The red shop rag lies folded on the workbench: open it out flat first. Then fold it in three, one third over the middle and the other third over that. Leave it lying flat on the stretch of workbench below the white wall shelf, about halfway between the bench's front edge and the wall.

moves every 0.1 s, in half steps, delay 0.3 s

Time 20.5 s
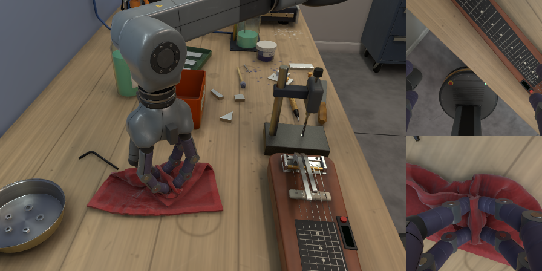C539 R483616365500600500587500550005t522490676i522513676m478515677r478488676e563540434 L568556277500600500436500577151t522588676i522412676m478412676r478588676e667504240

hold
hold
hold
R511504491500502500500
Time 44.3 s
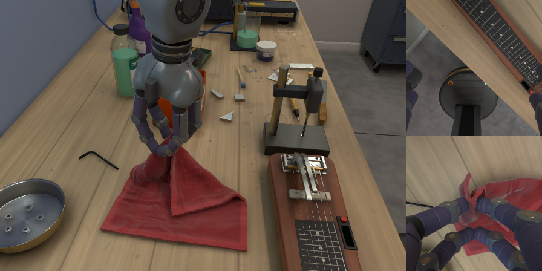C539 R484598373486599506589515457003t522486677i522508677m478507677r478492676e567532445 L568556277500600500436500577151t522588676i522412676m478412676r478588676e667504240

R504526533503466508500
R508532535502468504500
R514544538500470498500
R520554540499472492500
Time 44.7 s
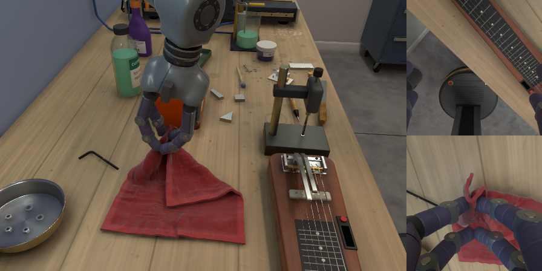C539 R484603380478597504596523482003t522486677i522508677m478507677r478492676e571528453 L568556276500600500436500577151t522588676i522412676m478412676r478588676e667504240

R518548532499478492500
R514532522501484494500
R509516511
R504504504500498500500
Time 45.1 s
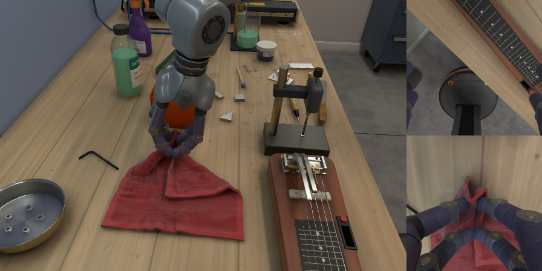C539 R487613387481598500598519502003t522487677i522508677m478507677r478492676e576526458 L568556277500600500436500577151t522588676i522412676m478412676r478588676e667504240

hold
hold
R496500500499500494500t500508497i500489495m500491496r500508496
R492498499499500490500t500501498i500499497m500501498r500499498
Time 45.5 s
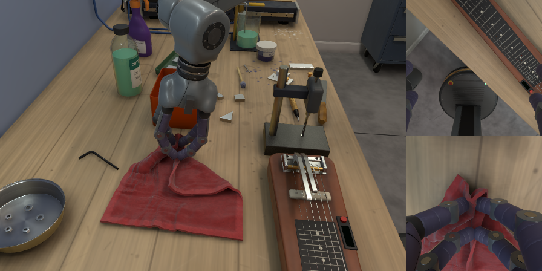C539 R488615389482598499598518506003t522487677i522508677m478507677r478492676e576525459 L568556276500600500436500577151t522588676i522412676m478412676r478588676e667504240

R490496499501504488500t500494499i500510498m500512499r500489499
R490494501501508488500t500491500i500514499m500516500r500486500
R492490503501510490500t500491500i500514500
R492484503501514494500t500496500i500507500
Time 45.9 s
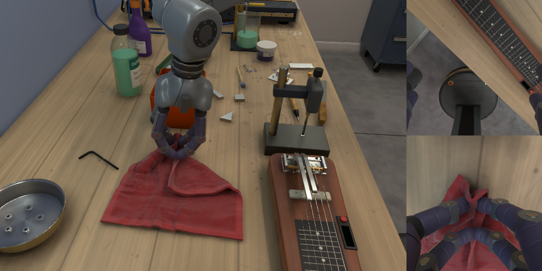C539 R487615389488599499599512505007t523485676i522511676m478509675r478489675e574528456 L568556277500600500436500577151t522588676i522412676m478412676r478588676e667504240

R485480506499520494500i500502500
R479478510499526494500m500499500r500501500
R472482513501530494500t500504499i500495499m500493498r500506498
R470488515501532494500t500502500i500498500m500498500r500502500
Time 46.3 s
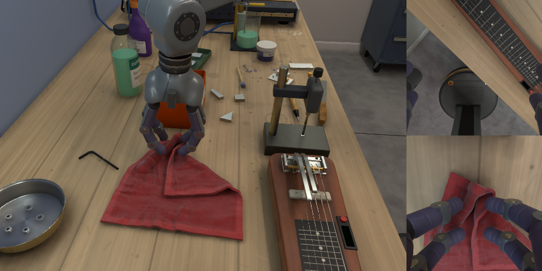C539 R485612390495600500600505494027t522477676i522523676m478523676r478478676e572530453 L568556277500600500436500577151t522588676i522412676m478412676r478588676e667504240

R470494515498530496500t500503499i500497499m500496499r500504499
R468498515498528498500t500500501i500500501m500502501r500498501
R477500511500522498500
R485500506500514500500
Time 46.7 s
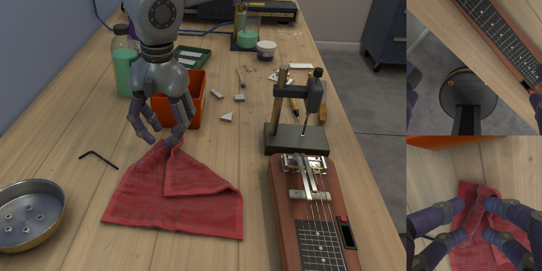C539 R478609393499600500595500470022t522480676i522520675m478519676r478481675e569532448 L568556276500600500436500577151t522588676i522412676m478412676r478588676e667504240

R492498503m500501500
R498498502502502500500
hold
R502500500500500500500
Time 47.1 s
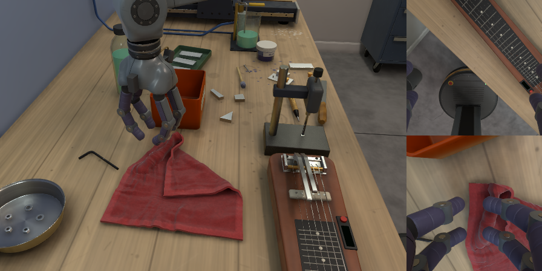C539 R474609395500600499591499459022t523480676i522520676m478520676r478480676e567534445 L568556276500600500436500577151t522588676i522412676m478412676r478588676e667504240

hold
R498502500t500501500i500499500m500499500r500501500
R490510501502504502500
R484520502502508504500
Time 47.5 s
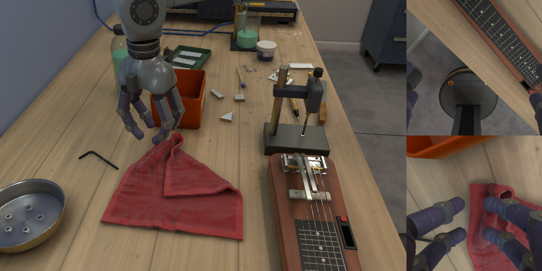C539 R474609395501600500591499459022t523480676i522520676m478520676r478480676e567534445 L568556277500600500436500577151t522588676i522412676m478412676r478588676e667504240

R482530502501510506500
R484536502502508504500
R490534501502506502500
R496528500
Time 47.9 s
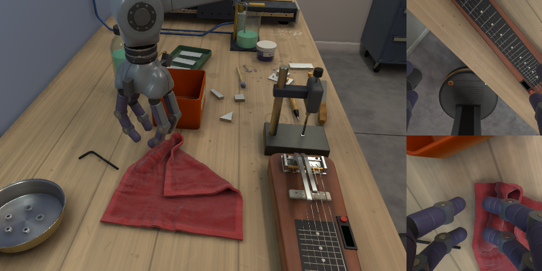C539 R472612395499600501589502455020t523480676i522520676m478520676r478480676e566535444 L568556276500600500436500577151t522588676i522412676m478412676r478588676e667504240

R496516502500496502500
R492504501500488502500
R485500504500480500500
R481500504500474500500
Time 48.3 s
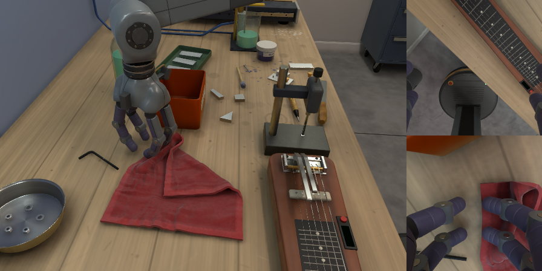C539 R469619396497600501588503453020t523480676i522520676m478520676r478480676e565537441 L568556277500600500436500577151t522588676i522412676m478412676r478588676e667504240

R477500503500470500500
R475500503500468502500
R475500505500468502500
R477496505500470500500t500496500i500504500m500504500r500497500
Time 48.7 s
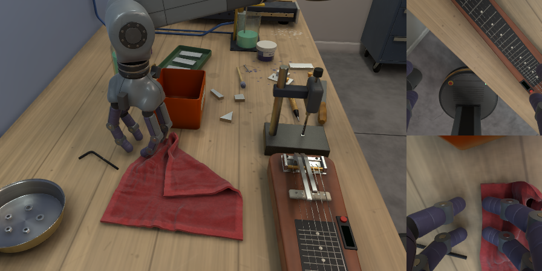C539 R466619396497600501595503468020t523480676i522520676m478520676r478480676e564538439 L568556277500600500436500577151t522588676i522412676m478412676r478588676e667504240

R486476500500476498500t500495500i500506500m500506500r500495500
R497454492500482498500t500497500i500504500m500503500r500497500
R519448474500484498500t500495500i500505500m500505500r500494500
R537454456500484496500
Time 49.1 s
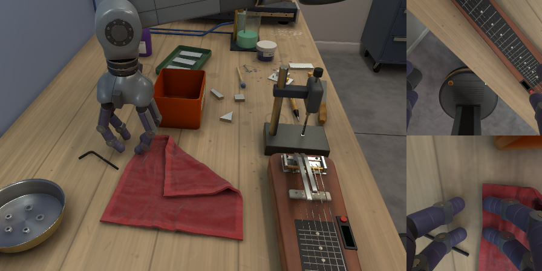C539 R461618397498600500600502491024t523478676i522521676m478521676r478479676e562539433 L568556277500600500436500577151t522588676i522412676m478412676r478588676e667504240

R545470443502480498500
R545484441500478498500
R538492452500482498500
R524494466500488500500
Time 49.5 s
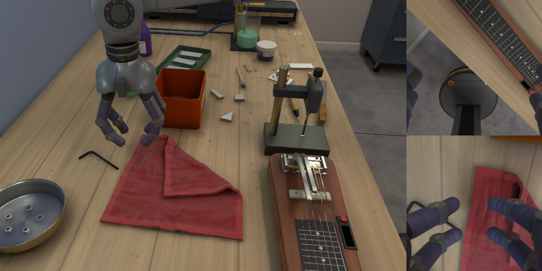C539 R467607388499600500600501507036t522472676i522527676m478527676r478473676e563535436 L568556277500600500436500577151t522588676i522412676m478412676r478588676e667504240

R512496483
R504498496498498498500
hold
hold
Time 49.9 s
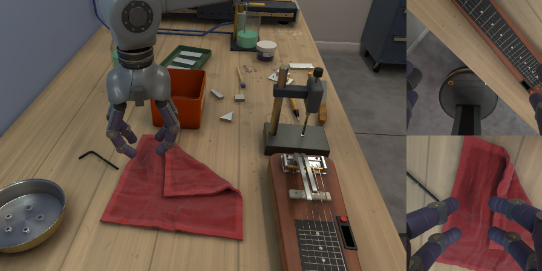C539 R473606380499600500599501517036t522472676i522527676m478527676r478472676e563535437 L568556277500600500436500577151t522588676i522412676m478412676r478588676e667504240

R511502489500504500500t500497500i500503500m500503500r500497500
R525504477500506500500
R540508464500510500500
R552510454500512500500
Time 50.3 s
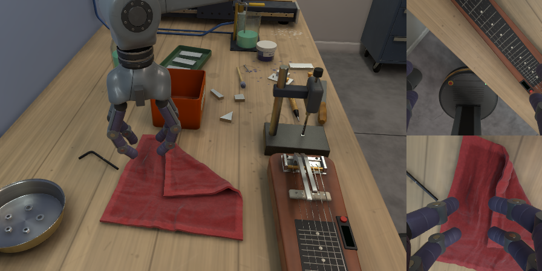C539 R474606380500600500599500516038t522472676i522528676m478528676r478472676e563536437 L568556277500600500436500577151t522588676i522412676m478412676r478588676e667504240

R549516455500512500500
R540522464500512500500
R525530477
R513534487500502498500
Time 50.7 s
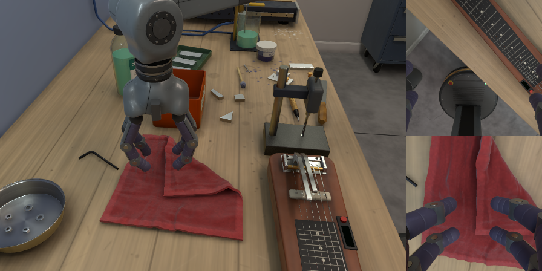C539 R484609371499600500600501508042t522469676i522530676m478530676r478469676e565536440 L568556277500600500436500577151t522588676i522412676m478412676r478588676e667504240

R506536497
R500530498
R500516500
hold
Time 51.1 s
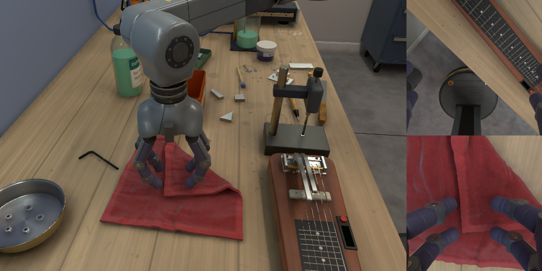C539 R488616367500600500600500504042t522469676i522530676m478530676r478469676e565538439 L568556277500600500436500577151t522588676i522412676m478412676r478588676e667504240

hold
hold
R504502500t500506500i500495500m500496500r500505500
R508502501m500495500
R510500501t500506500i500495500m500495500r500505500
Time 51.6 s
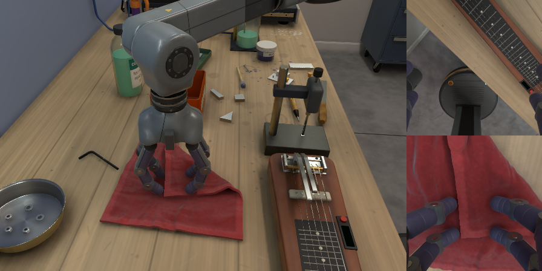C539 R488618367500600500600500504042t522469676i522530676m478530676r478469676e565539439 L568556277500600500436500577151t522588676i522412676m478412676r478588676e667504240

R510500501t500506500i500495500m500495500r500505500
R510500499t500506499i500495500m500495500r500505500
R510500499t500506499i500495500m500495500r500505500
R508500501t500506500i500495500m500496500r500506500
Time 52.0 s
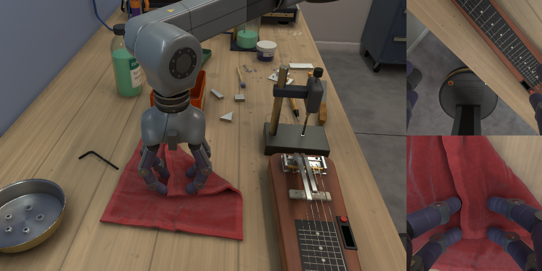C539 R489618367500600500600500504030t522476676i522525676m478525676r478474676e565539440 L568556276500600500436500577151t522588676i522412676m478412676r478588676e667504240

R508500501i500495500m500496500r500506500
R510500501t500505500i500495500m500496500r500506500
R510500501t500506500i500495500m500496500r500506500
Rt500506500i500495501m500496501r500506500
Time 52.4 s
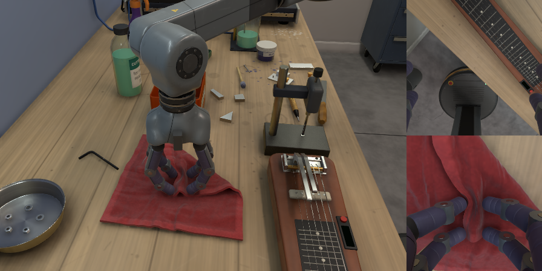C539 R491619367500600500600500504017t523483676i522519676m478519676r478480676e566538441 L568556277500600500436500577151t522588676i522412676m478412676r478588676e667504240

Rt500505500i500495500m500496501r500506500
Rt500506499i500494499m500495500r500506499
Rt500507499i500492499m500494499r500507499
Rt500502499i500497499m500493499r500507499
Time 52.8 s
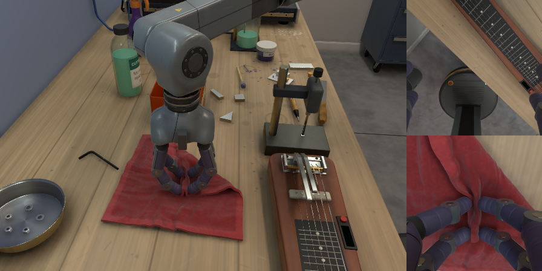C539 R493618368500600500600500504006t523489677i522514676m478514676r478487676e566538442 L568556277500600500436500577151t522588676i522412676m478412676r478588676e667504240

R502500500m500497499r500507499
R506488505500494500500t500507497i500491496m500492497r500507497
R511472511500486500500t500510496i500487495m500488494r500511494
R518452522498478500500t500510496i500486495m500486494r500512494
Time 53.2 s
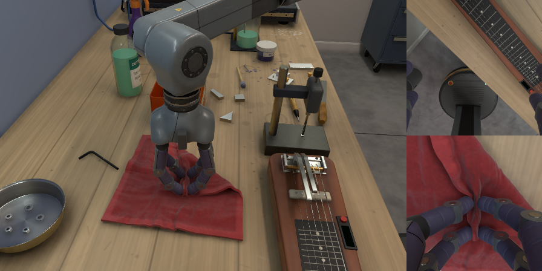C539 R493618367500600500600500504004t523490677i522513678m478513678r478489678e566538442 L568556277500600500436500577151t522588676i522412676m478412676r478588676e667504240

R527442529498472500500
R530450536500468500500
R532464538500466500500m500488495
R534480540500464500500
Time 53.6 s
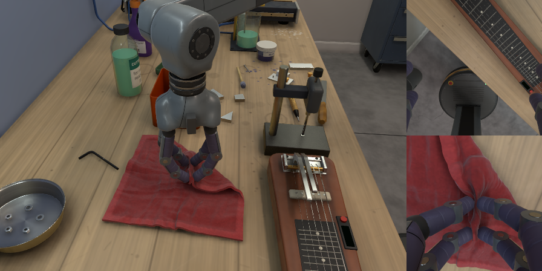C539 R496611371500600499599500517002t523492677i522513677m478513677r478490677e568534447 L568556276500600500436500577151t522588676i522412676m478412676r478588676e667504240

R537492542500464500500
R539504545498466502500
R541514547496466504500
R539524547496466504500
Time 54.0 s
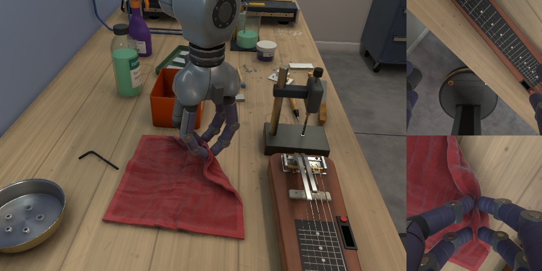C539 R505604381499600499589501546002t523492677i522512677m478512677r478490677e576524459 L568556276500600500436500577151t522588676i522412676m478412676r478588676e667504240

R537532544495468506500
R532540538495468506500e539468531
R528544533496470504500
R521536525496476504500
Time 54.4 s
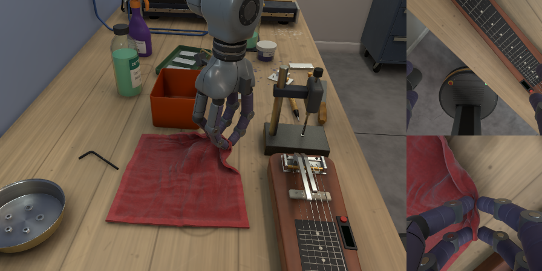C539 R513609391495600496574506567002t523492677i522512677m478512677r478490677e586513468 L568556277500600500436500577151t522588676i522412676m478412676r478588676e667504240

R514528518496484502500
R510514515498492500500t499505497i500491496m500492496r500507496
R506500515t499496499i500500498m500501498r500498498
R507498513t499489499i500507498m500507499r500491499
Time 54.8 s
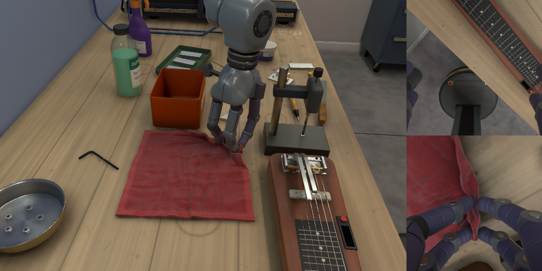C539 R518617396494599492561510579002t523492677i522512677m478512677r478490677e590510471 L568556277500600500436500577151t522588676i522412676m478412676r478588676e667504240

R505498511t499489500i500509499m500508500r500490500
R506500515t499492500m500508500r500491500
R508502519m500504500r500496500
R506502515m500501500
